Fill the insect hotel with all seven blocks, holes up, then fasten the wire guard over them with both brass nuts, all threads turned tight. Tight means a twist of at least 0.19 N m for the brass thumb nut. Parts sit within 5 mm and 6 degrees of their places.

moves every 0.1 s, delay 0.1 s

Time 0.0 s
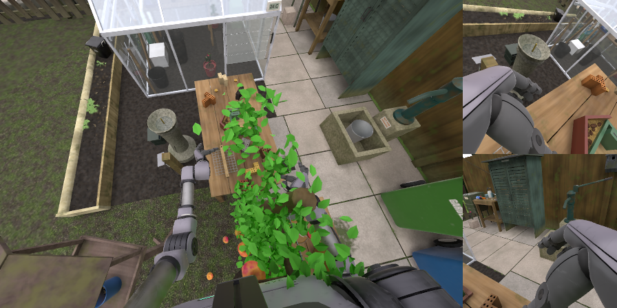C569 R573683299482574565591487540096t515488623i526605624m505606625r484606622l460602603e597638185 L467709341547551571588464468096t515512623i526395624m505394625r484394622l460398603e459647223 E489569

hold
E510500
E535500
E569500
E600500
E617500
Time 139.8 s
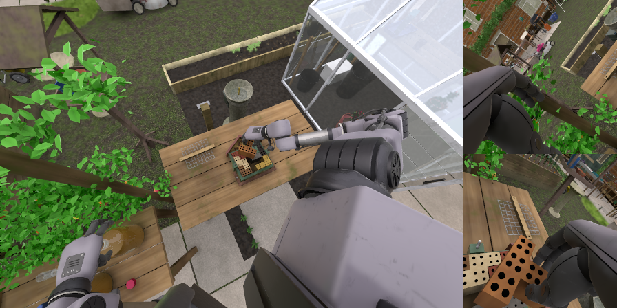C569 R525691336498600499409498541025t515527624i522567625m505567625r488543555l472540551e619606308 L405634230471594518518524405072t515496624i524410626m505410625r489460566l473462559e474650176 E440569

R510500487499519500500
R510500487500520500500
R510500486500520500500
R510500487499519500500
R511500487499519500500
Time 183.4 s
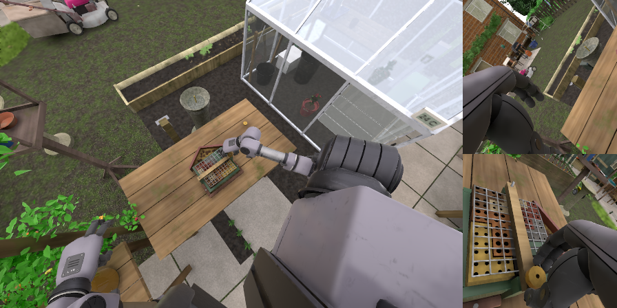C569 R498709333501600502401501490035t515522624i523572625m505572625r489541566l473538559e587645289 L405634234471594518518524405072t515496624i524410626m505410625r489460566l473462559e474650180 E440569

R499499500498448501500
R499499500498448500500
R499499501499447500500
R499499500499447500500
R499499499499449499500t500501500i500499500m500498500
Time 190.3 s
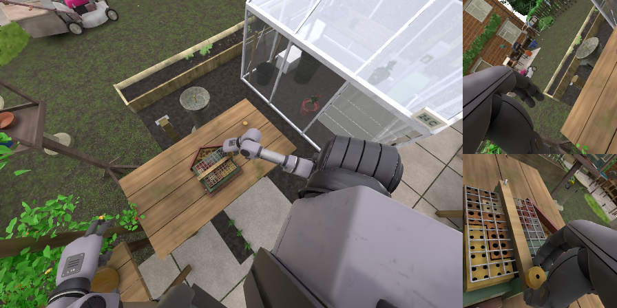C569 R498710333501600501400501498035t515522625i523572626m505572626r489540566l473538559e587644290 L405634234471594518518524405072t515496624i524410626m505410625r489460566l473462559e474650180 E440569

R499499500498448500500
R499499500499447500500
R499499500499447500500
R500499500499447499500
R500499500499449499500t500502500i500496500m500498500
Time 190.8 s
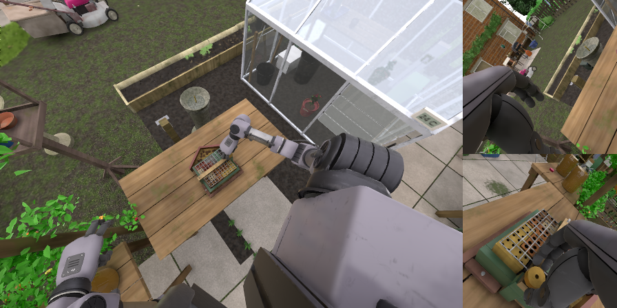C569 R498710333499600502443501418035t515522625i523572626m505572626r489540566l473538559e571644306 L405634234471594518518524405072t515496624i524410626m505410625r489460566l473462559e474650180 E440569

R499500499499460499500t500505500i499493500m500494500
R499500499499474499500t500505500
R500501500499486498500t500505500i499493500m500494500
R500501500500496499500t500500499i500498500m500494500
R500501500500506499500t500499500i500498499m500494500
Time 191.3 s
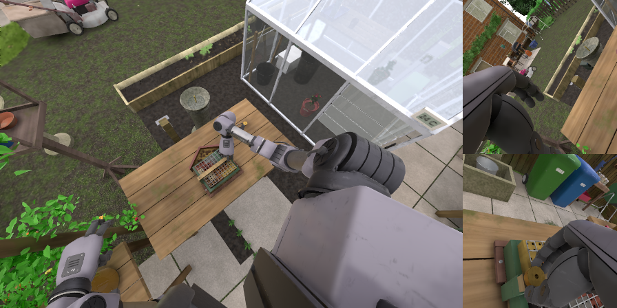C569 R497710333500600500502500400025t515525625i522566626m505565626r489540566l473538559e551647304 L405634234471594518518524405072t515496624i524410626m505410625r489460566l473462559e474650180 E440569

R501500500500516500500m500497500
R500500501500532500500t500508499i499494499m500498499
R501501501500546500500t501514497i499491498m500496497r500501498l500500498
R501500501500553500500t502518495i499490497m500494496r500500497
R501500500500555501500t503516496m500493497r500500497l500500497
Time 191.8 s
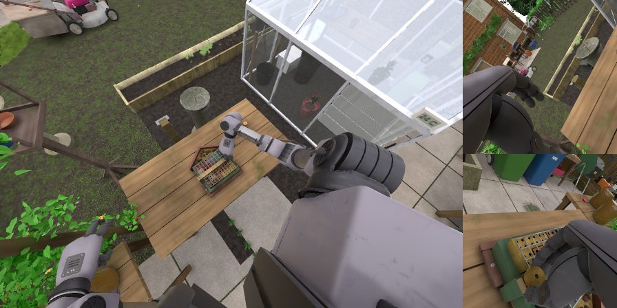C569 R498710333501600501452501413023t514526624i522564626m505563625r489540564l473538558e569645306 L405634234471594518518524405072t515496624i524410626m505410625r489460566l473462559e474650180 E440569

R501500500500555501500i499489497r500500497
R501500499500555501500r500500497l500500498
R501500499500556501500r500500497l500500498
R501500499500555501500
R501500499500555501500t504515496r500501497l500501498
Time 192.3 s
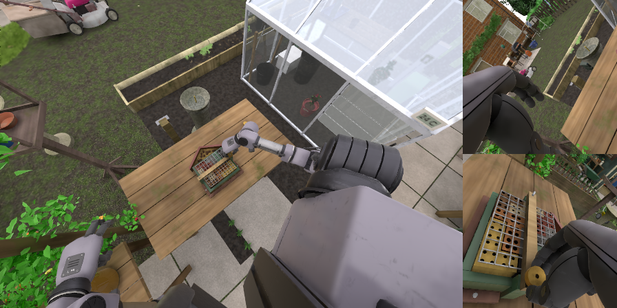C569 R498710333501600500402501483023t514526624i522564626m505563625r489540560l473538555e585644295 L405634234471594518518524405072t515496624i524410626m505410625r489460566l473462559e474650180 E440569

R501500499501556501500
R501500499501556500500r500501498l500501498
R500500499501556500500
R500500499500556500500r500501499l500501498
R500500499501555500500
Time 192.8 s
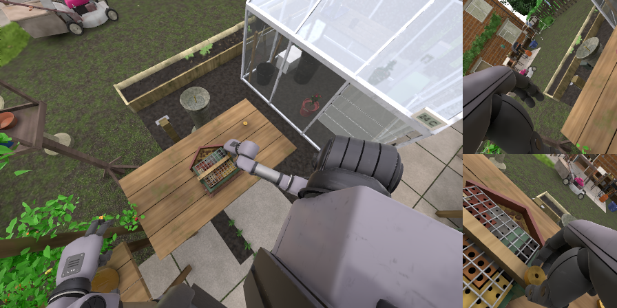C569 R498710333500600499439500579023t515526624i522565626m505563625r488541557l472539552e575650263 L405634234471594518518524405072t515496624i524410626m505410625r489460566l473462559e474650180 E440569

R500500499501555499500
R499500499500554499500
R499500499500555500500
R499500500500555500500
R499500500500555499500
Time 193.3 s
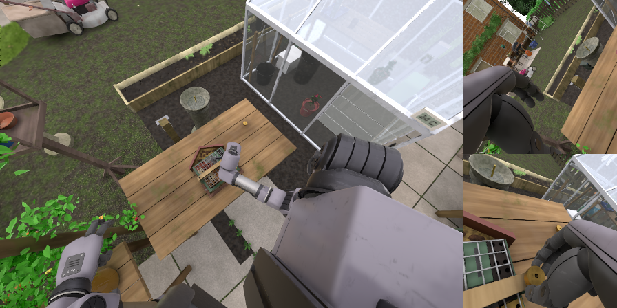C569 R498710333499600500533501595023t515526624i522565626m505563625r488542556l472540551e552653260 L406634234471594518518524405072t515496624i524410626m505410625r489460566l473462559e474650180 E440569

R499500500500556499500
R499500500500555499500
R499500500500552499500
R499499501499534499500
hold
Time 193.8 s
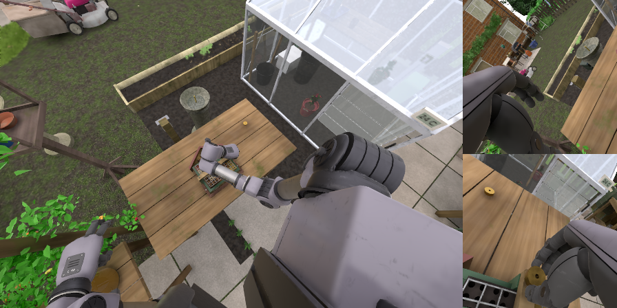C569 R498710333500600501596500529023t515526624i522564626m505563625r488542556l472540551e535651274 L405634234471594518518524405072t515496624i524410626m505410625r489460566l473462559e474650180 E440569

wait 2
Rt503512497i499492498m500495498r500501500
Rt501504499i500497499m500498499
Rt500499500i500501500m500501500r500499500
Rr500499500
Rt500499500i500501500m500501500
Ri500501500
Rt500497500i500503500m500503500
Rt501495500i501507499m500508499r500499503l500499502
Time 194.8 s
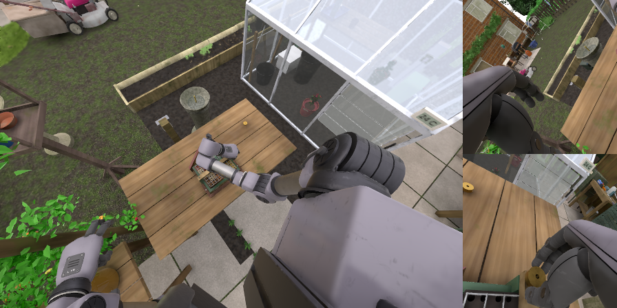C569 R498710333500600500597500525027t514524624i522566626m505565626r488542556l472540551e534651275 L405634234471594518518524405072t515496624i524410626m505410625r489460566l473462559e474650180 E440569

Rt501496500m500509499r500499505l500499504
Rt500499500i500503500m500504500r500499505l500499504
R500500499500499500500t500501500r500499506l500499505
R500499499500492500500t500502500l500499504
R500498500500482500500r500500503l500499503
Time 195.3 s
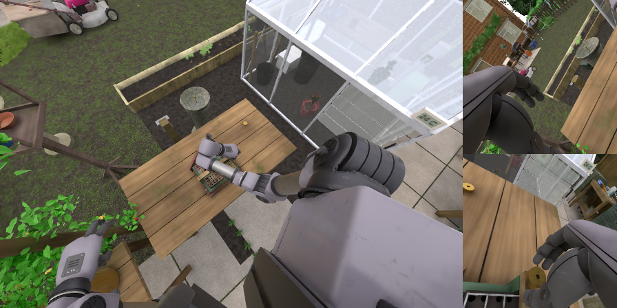C569 R498710333500600500596500527037t515520624i523572626m505573625r489540563l473538557e535651274 L405634234471594518518524405072t515496624i524410626m505410625r489460566l473462559e474650180 E440569

R501499500500468500500r500500502
R501500499500456500500l500500501
R501501498501450500500
R500500499501448500500
R500500500500448501500
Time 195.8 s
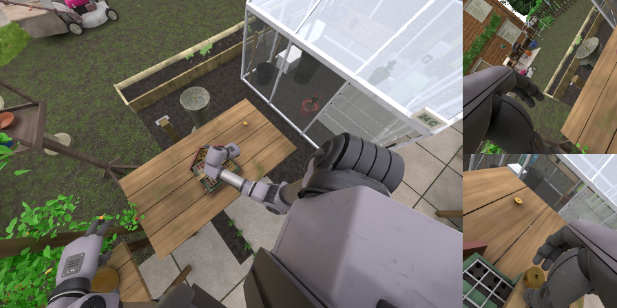C569 R498709333500600499564500577036t515522624i523572626m505572625r489540566l473538559e545653263 L405634234471594518518524405072t515496624i524410626m505410625r489460566l473462559e474650180 E440569

R500500501500448501500
R500500500501447501500
R500499500501447501500
R500499500500448501500
R500499500500448501500
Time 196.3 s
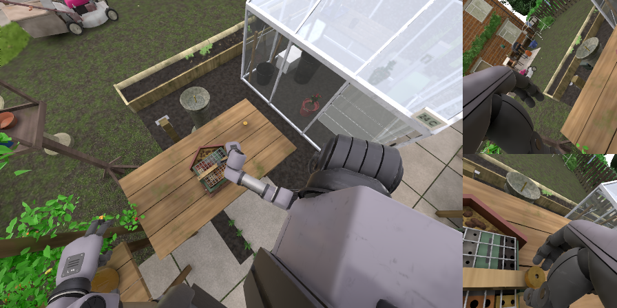C569 R498709333501600500466500594036t515522624i523572626m505572625r489540566l473538559e571651261 L406634234471594518518524405072t515496624i524410626m505410625r489460566l473462559e474650180 E440569

R500500500500447501500
R500500500500447501500
R500500500499447501500
R499499500499447500500
R499499500499448500500
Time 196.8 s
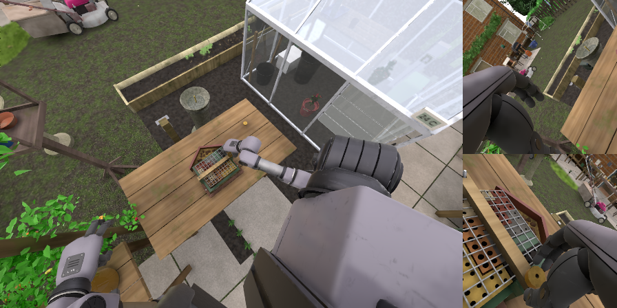C569 R498710333501600501403500526036t515522624i523572626m505572625r489540566l473538559e586646285 L406634234471594518518524405072t515496624i524410626m505410625r489460566l473462559e474650180 E440569

R499499500498448500500
R500499500498447500500
R500499501499447500500
R499499500499447500500
R499499500498448500500
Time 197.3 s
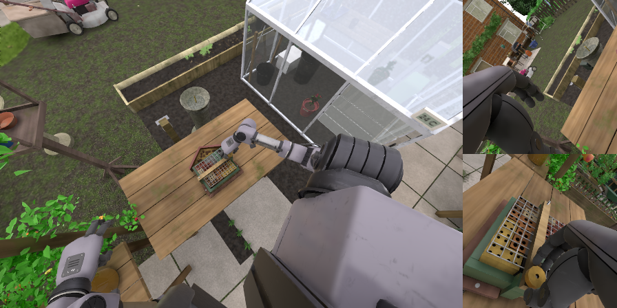C569 R498710333500600502417501444036t515522624i523572626m505572625r489540566l473538559e580643302 L406634234471594518518524405072t515496624i524410626m505410625r489460566l473462559e474650180 E440569

R499499500498447500500
R499499500499449499500t500501500i500496499m500498500
R499500499499460499500t500505500i499493499m500495500
R500501499499473499500m500495500
R501501500500486498500t500504500i500496500m500495500
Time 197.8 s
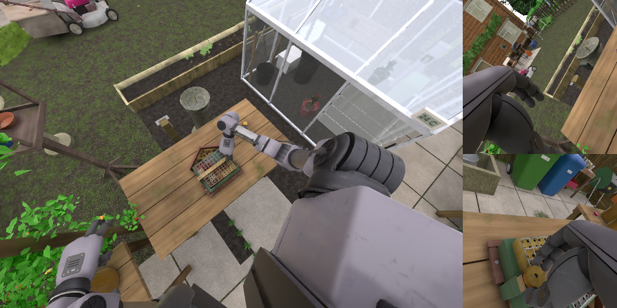C569 R497710333499600500494500400029t515524624i522567625m505569625r489540566l473538559e553647305 L405634234471594518518524405072t515496624i524410626m505410625r489460566l473462559e474650180 E440569

R500501500500496499500t500499500i500501500m500495500
R500500500500506499500m500495500
R501500500500516499500m500494500
R501500500500532500500t500502500m500499499
R501501501500546500500t500507499i500497500m500497498r500500499l500500499
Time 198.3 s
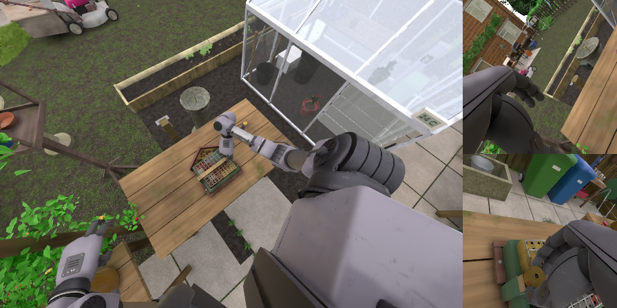C569 R497710333500600500487500401027t515524624i522568625m505563626r489540566l473538559e558646306 L405634234471594518518524405072t515496624i524410626m505410625r489460566l473462559e474650180 E440569

R502500501500555500500t501512497i500494499m500495497r500500497l500500497
R500500499500556501500t502514497i499493499m500492497
R500500499500556501500i500494498m500491497r500500497l500500498
R500499500500556501500t502513497i499493498m500491497r500500497l500500498
R500499499500556502500l500500498
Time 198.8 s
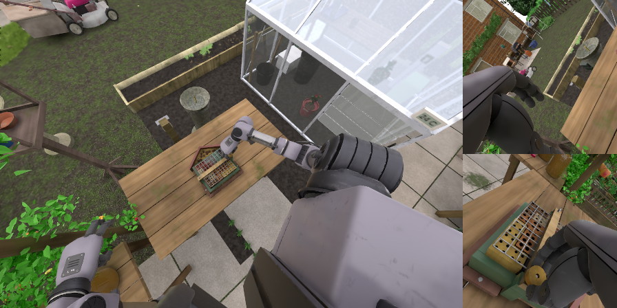C569 R498710333502600500411501455023t515527624i522566625m505563625r489540562l473538556e583643299 L405634234471594518518524405072t515496624i524410626m505410625r489460566l473462559e474650180 E440569

R500499499500555502500r500500497l500500498
R500499499500556501500l500501498
R500500500501556500500r500501497l500501498
R500499500501555500500
R500499499501556500500r500501498l500501498
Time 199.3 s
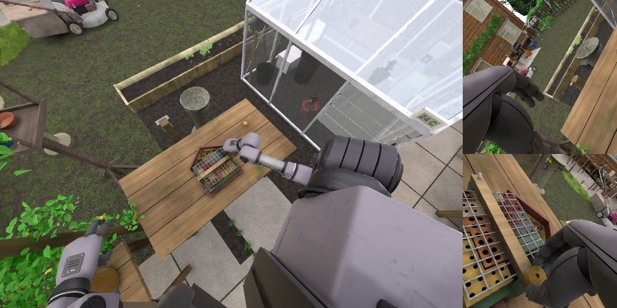C569 R498710333500600499414501551022t515527624i522565625m505563625r488541558l473539553e581649272 L405634234471594518518524405072t515496624i524410626m505410625r489460566l473462559e474650180 E440569

R500500499501555500500
R500500499501555500500
R500499500501556499500r500501499l500501499
R500499500501557499500
R500499500501556499500
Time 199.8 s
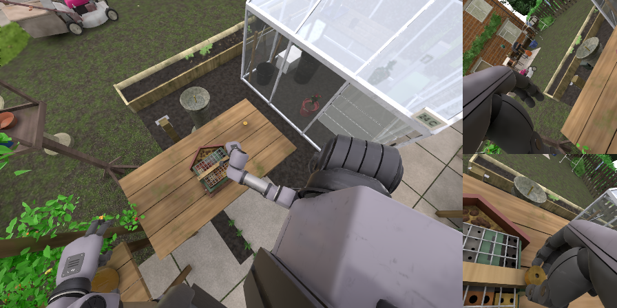C569 R498710333500600499487501599022t515527624i522565625m505563626r488541557l472540551e565652258 L405634234471594518518524405072t515496624i524410626m505410625r489460566l473462559e474650180 E440569

R500499500500555500500
R499499500500555500500
R499499500500556499500
R499499500499556499500
R500499501499552499500
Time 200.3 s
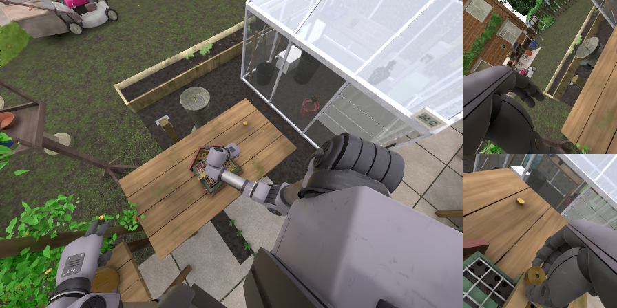C569 R498710333499600500576501565022t515527624i522565625m505563625r488542556l472540551e542652266 L406634234471594518518524405072t515496624i524410626m505410625r489460566l473462559e474650180 E440569

R500499501500534499500
R500499501500514499500
hold
Rt503510498i500496499m500495498r500501500
Rt502507498i500497499m500496498
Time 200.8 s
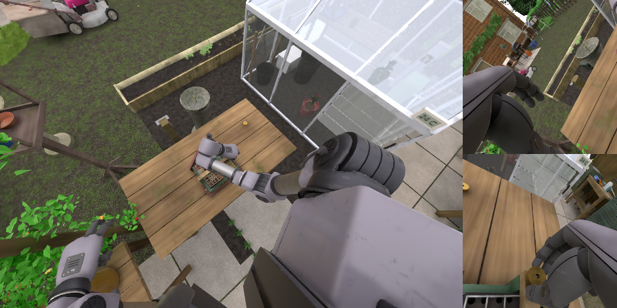C569 R498710333500600500598500521022t514527624i522565625m505563626r488542556l472540551e534651275 L405634234471594518518524405072t515496624i524410626m505410625r489460566l473462559e474650180 E440569

Rt500503500i500499500m500498500
R500499501t499500500i500501500m500501500r500499500
hold
R499499500t500500499i500501500
Rt501499500i500501500m500501500
Rt501497500i500503500m500503500
Rt501496500i500505500m500507499r500499503l500499502
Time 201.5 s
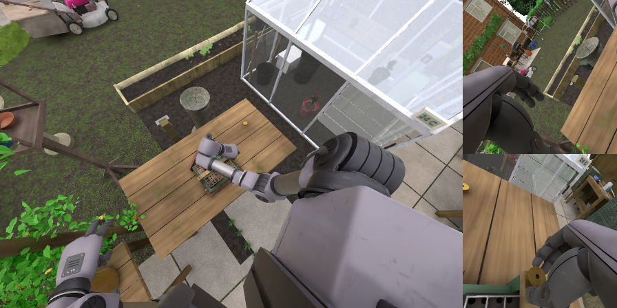C569 R498710333500600500598500521028t514524624i522567625m505566626r488542556l472540551e534651275 L405634234471594518518524405072t515496624i524410626m505410625r489460566l473462559e474650180 E440569

Rt500497500m500507499r500499505l501498505
Rt500499500m500504500r500499505l501497506
R501500500500499500500r500499506l500498505
R501499500500492500500r500499505l500500504
R500499500500482500500
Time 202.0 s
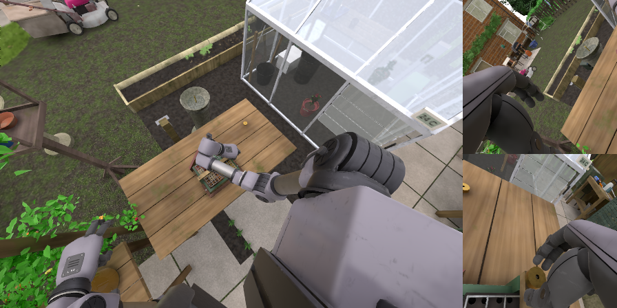C569 R498710333500600500597500525036t515521624i523572625m505572626r489540564l473537558e534651274 L405634234471594518518524405072t515496624i524410626m505410625r489460566l473462559e474650180 E440569

R500499499500467500500r500500502
R500500499500455500500
R501500499500448500500
R500500500500447500500
R500500500501448501500
